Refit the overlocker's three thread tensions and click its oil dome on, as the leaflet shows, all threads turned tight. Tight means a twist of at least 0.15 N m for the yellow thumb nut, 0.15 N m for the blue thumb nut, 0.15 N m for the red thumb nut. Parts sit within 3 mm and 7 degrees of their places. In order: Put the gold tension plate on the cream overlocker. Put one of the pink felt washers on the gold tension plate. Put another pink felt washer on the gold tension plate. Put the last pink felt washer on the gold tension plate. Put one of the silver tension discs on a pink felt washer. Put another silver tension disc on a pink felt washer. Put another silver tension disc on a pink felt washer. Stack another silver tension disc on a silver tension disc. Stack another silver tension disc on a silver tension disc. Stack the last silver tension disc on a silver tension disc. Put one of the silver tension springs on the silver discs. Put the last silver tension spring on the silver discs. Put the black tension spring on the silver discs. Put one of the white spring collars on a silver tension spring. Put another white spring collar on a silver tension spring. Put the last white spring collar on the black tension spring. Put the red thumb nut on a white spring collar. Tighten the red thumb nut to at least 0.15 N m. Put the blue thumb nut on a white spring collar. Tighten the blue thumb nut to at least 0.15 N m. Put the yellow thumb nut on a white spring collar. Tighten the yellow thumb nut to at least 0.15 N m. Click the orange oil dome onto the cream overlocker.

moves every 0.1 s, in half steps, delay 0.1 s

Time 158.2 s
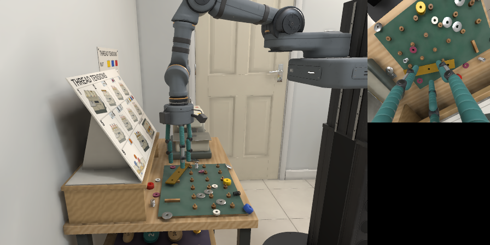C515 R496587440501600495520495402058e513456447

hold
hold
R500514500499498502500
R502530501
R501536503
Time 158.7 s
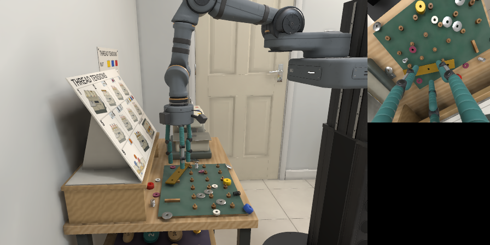C515 R496589440501600494521494402058e512459448

R498534499
R498526499
R500516500
R499506502
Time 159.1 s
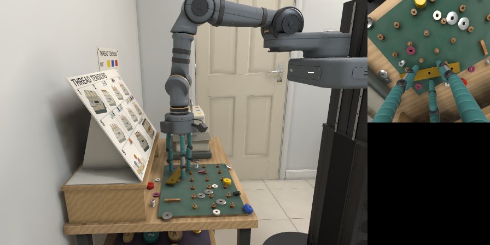C515 R496595440501600494521494402058e511464448

hold
hold
R499500497500498500478
hold
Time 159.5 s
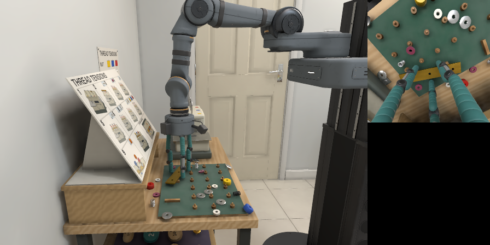C515 R496596440500600494521494402058e511464448

R500500500500500500500
hold
hold
hold
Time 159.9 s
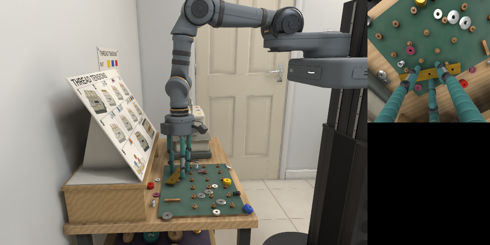C515 R496596440500600494522494403047e511465448

hold
hold
hold
hold
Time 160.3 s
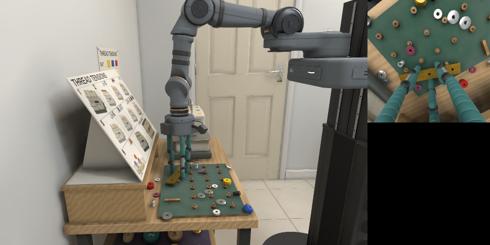C515 R496596440500600494522494403046e511465448

R500486500
R502468501
R506440502
R511416505
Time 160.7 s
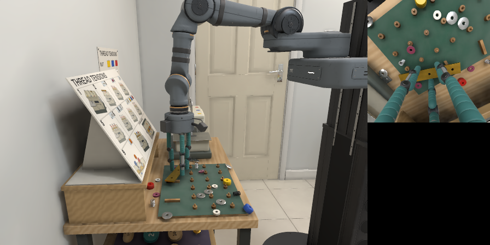C515 R496591440500600494522494403046e512458448

R526404515500496500500
R537402527501492498500
R536404536503490499500
R528404541503488499500
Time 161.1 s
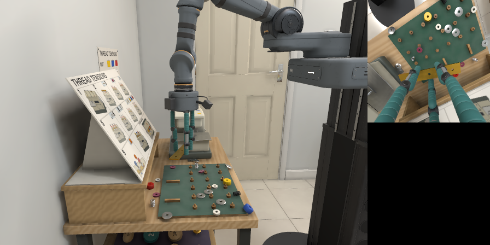C515 R501570444500600494525495403046e520437452

R524402543503488499500
R522402546502488497500
R520406552504490498500
R516414562503490499500
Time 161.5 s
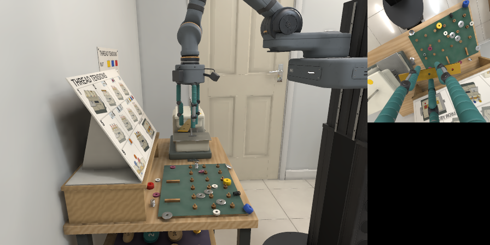C515 R505549453500600496534496406046e535420460

R514430579503488499500
R511448594503488499500
R505470607503488499500
R501486612503490499500
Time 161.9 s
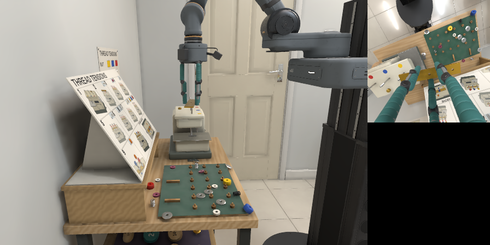C515 R508535471499600497542498409046e545414472

R501494612503490499500
R503494610503490499500
R502494605503490499500
R501496595504490501500
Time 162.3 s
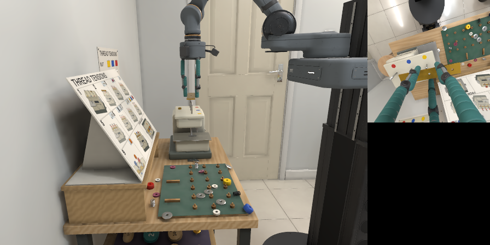C515 R509534495500600498549498413046e546416487

R500506568503492502500
R501516537502498501500
R500518514
R499514504
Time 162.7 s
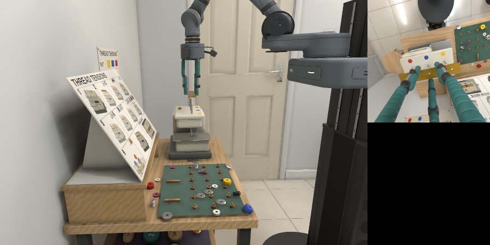C515 R509536508500600499552500415046e545418493

R500506500
R500502500
hold
hold
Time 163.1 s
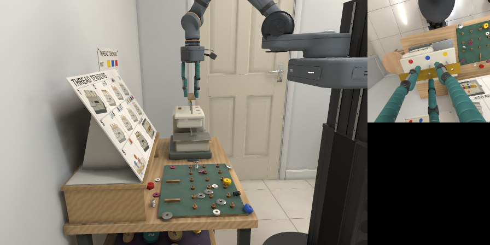C515 R509538508500600500552500415046e545419494

hold
R500506500500498500500
R500512500
R500514500500498500500
R500510500
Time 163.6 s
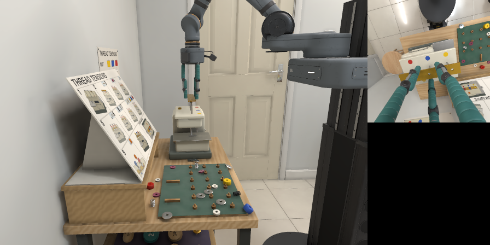C515 R509540508500600500553500415046e543420494

R500510500500500500500
R500514500500502500500
R500520500
R500528500
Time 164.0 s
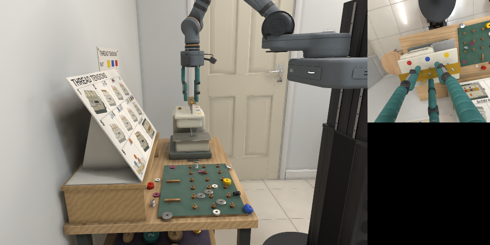C515 R508543508500600500553500415046e541421495

R500536500500498500500
R500540500
R498534499500500500500
R500524500
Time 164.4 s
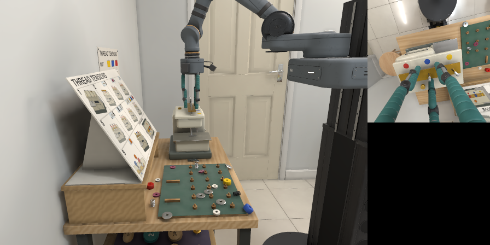C515 R508552508501600500553500415046e536426497

R500510500
hold
hold
R500500500500500500511
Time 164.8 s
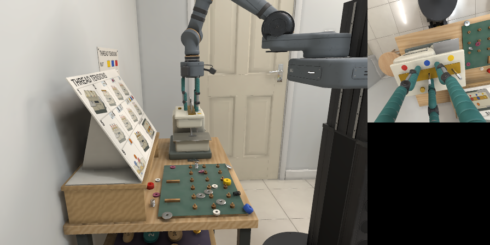C515 R508553508500600500553500415046e536427497

hold
hold
hold
R500480500
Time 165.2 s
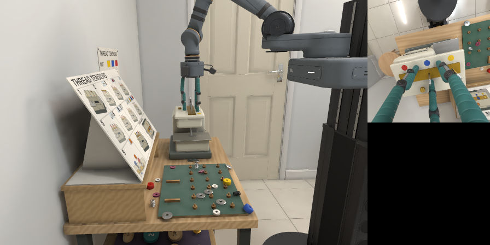C515 R508553508500600500553500415057e536427497

R500444500
R498424489
R492428468
R482452442500502500475
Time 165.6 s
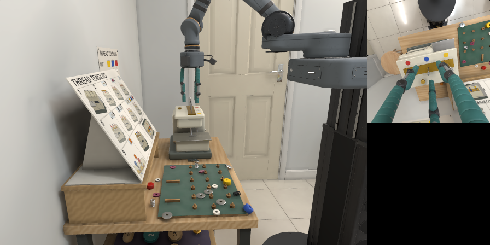C515 R508539505500600500553500415057e543419492

R472482416
R468502401499504497500
R466508397
R466514400500504500500
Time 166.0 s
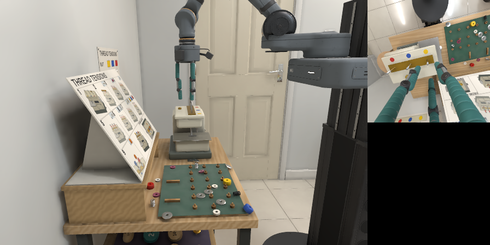C515 R501538486501600500551500414038e539419479

R468528404499504502500
R469546414499504502500
R471568429
R474584446499504502500
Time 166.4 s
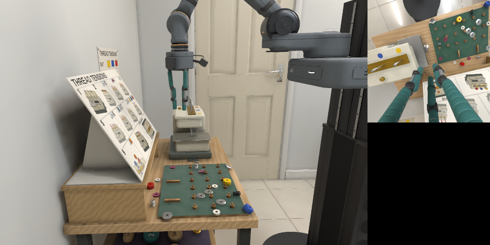C515 R495547467501600501549500413032e530426467

R478594458
R480596465499504502500
R481598468499504502500
R481596470
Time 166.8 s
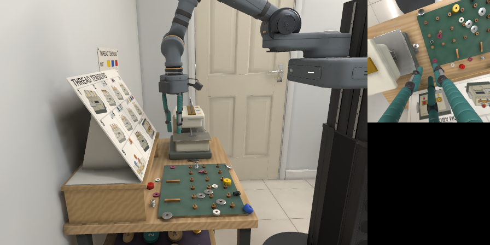C515 R490568459501600500546500411032e518442460

R482594473499502502500
R487578479499502504500
R492554490499502504500
R495532497
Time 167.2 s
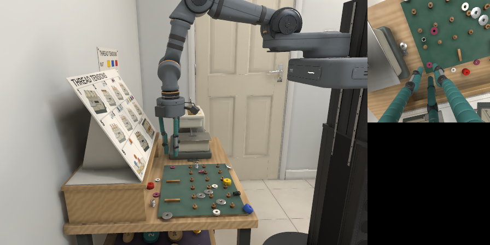C515 R488585454500600500545500410032e512457456

R497520501
R500512500
R500506500
hold
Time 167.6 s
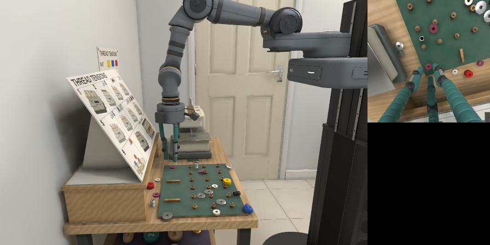C515 R488588454500600500544500410032e511460456

hold
hold
hold
R500516500
R501530503
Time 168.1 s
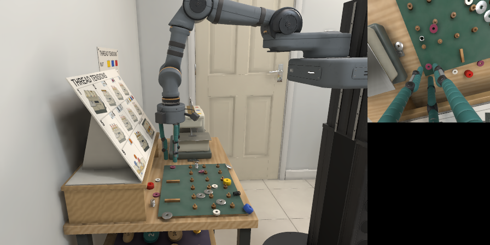C515 R488589454500600500545500410032e511461456

R499536502499500497500
R500530500
R500524500
R500516500
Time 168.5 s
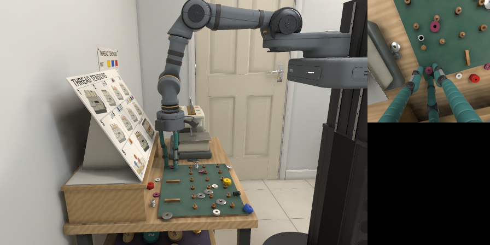C515 R488596454501600500545499410032e510467457

R500508500
hold
hold
R500504500500500500481
hold
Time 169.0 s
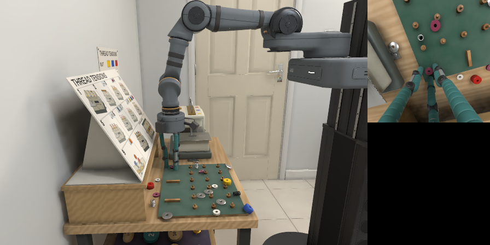C515 R488597454501600500544500410032e510468456

hold
hold
hold
hold
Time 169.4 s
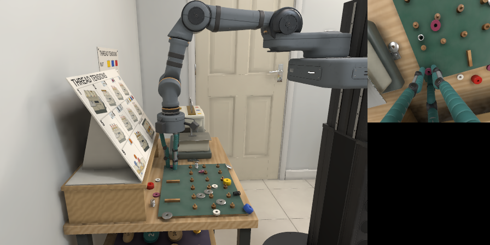C515 R488597454501600500544500410021e510468456

hold
R499502497500500500490
hold
hold
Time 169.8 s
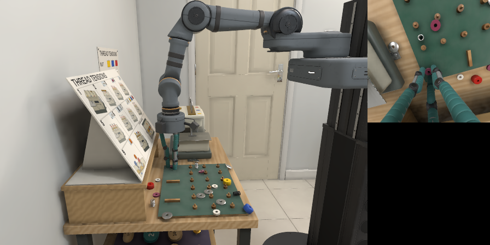C515 R488597454501600500544500410020e510468456

R500502500
hold
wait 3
R500488500
R502470501
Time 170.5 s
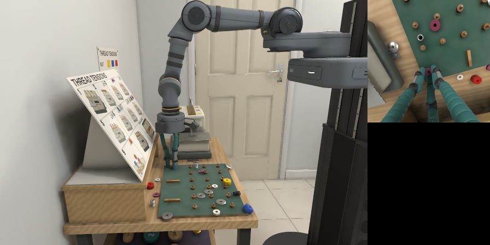C515 R488596454500600500544500410020e510467456

R503442507
R504418512
R508406524
R511404537
